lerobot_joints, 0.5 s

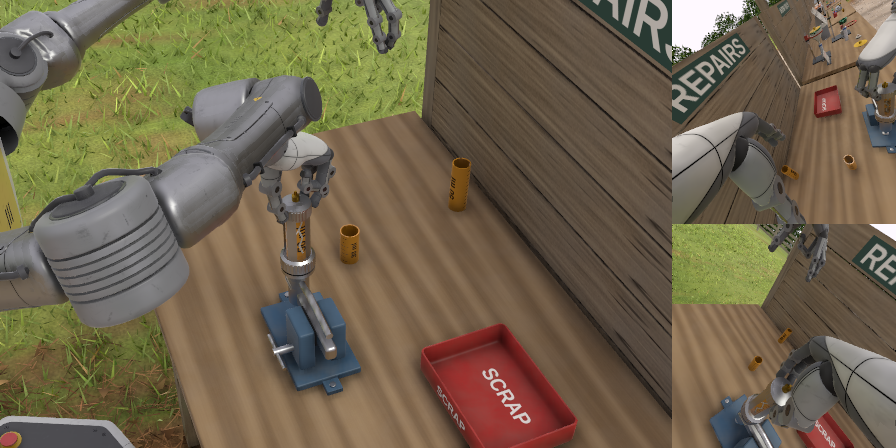R joints 113 45 -91 103 -86 46 -143, 531 82 240, 1 0 -100, 65 76 1, 38, tips 14 23 134, 26 78 136, 7 77 136, -12 47 60. L joints 57 78 -15 111 95 -89 15, 595 366 351, 0 0 -100, -85 52 0, 104, tips 9 10 133, 26 -112 135, 6 -113 135, -11 -44 71. Torso joints 594. Base. Camera 639 -883 1036, -4 76 -65, 100 6 0
{"right_j1.pos": 112.6, "right_j2.pos": 44.6, "right_j3.pos": -90.9, "right_j4.pos": 102.5, "right_j5.pos": -86.4, "right_j6.pos": 45.8, "right_j7.pos": -142.8, "right_grip.pos": 37, "right_thumb_x.pos": 14.1, "right_thumb_y.pos": 23.4, "right_thumb_z.pos": 134.2, "right_index_x.pos": 26.4, "right_index_y.pos": 77.5, "right_index_z.pos": 135.8, "right_middle_x.pos": 6.6, "right_middle_y.pos": 77.4, "right_middle_z.pos": 135.8, "right_ring_x.pos": -11.5, "right_ring_y.pos": 46.7, "right_ring_z.pos": 60.3, "left_j1.pos": 56.8, "left_j2.pos": 77.9, "left_j3.pos": -15.3, "left_j4.pos": 111.3, "left_j5.pos": 94.5, "left_j6.pos": -88.9, "left_j7.pos": 15.5, "left_grip.pos": 100, "left_thumb_x.pos": 8.7, "left_thumb_y.pos": 10.1, "left_thumb_z.pos": 133.0, "left_index_x.pos": 25.9, "left_index_y.pos": -112.4, "left_index_z.pos": 134.9, "left_middle_x.pos": 6.5, "left_middle_y.pos": -112.6, "left_middle_z.pos": 135.3, "left_ring_x.pos": -10.5, "left_ring_y.pos": -43.7, "left_ring_z.pos": 71.4, "t1.pos": 593.6, "forward.pos": 0.0, "left.pos": 0.0, "turn_left.pos": 0.0}

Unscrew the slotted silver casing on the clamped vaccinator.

{"right_j1.pos": 127.2, "right_j2.pos": 31.4, "right_j3.pos": -99.4, "right_j4.pos": 100.1, "right_j5.pos": -91.6, "right_j6.pos": 70.3, "right_j7.pos": -79.3, "right_grip.pos": 46, "right_thumb_x.pos": 13.8, "right_thumb_y.pos": 19.2, "right_thumb_z.pos": 133.9, "right_index_x.pos": 25.5, "right_index_y.pos": 82.7, "right_index_z.pos": 134.9, "right_middle_x.pos": 6.5, "right_middle_y.pos": 83.6, "right_middle_z.pos": 134.8, "right_ring_x.pos": -11.5, "right_ring_y.pos": 45.4, "right_ring_z.pos": 67.0, "left_j1.pos": 56.8, "left_j2.pos": 77.8, "left_j3.pos": -15.4, "left_j4.pos": 111.3, "left_j5.pos": 94.4, "left_j6.pos": -88.8, "left_j7.pos": 15.4, "left_grip.pos": 100, "left_thumb_x.pos": 8.8, "left_thumb_y.pos": 9.9, "left_thumb_z.pos": 133.1, "left_index_x.pos": 25.9, "left_index_y.pos": -112.5, "left_index_z.pos": 134.8, "left_middle_x.pos": 6.5, "left_middle_y.pos": -112.6, "left_middle_z.pos": 135.3, "left_ring_x.pos": -10.5, "left_ring_y.pos": -43.9, "left_ring_z.pos": 71.8, "t1.pos": 594.5, "forward.pos": 0.0, "left.pos": -0.1, "turn_left.pos": 0.0}
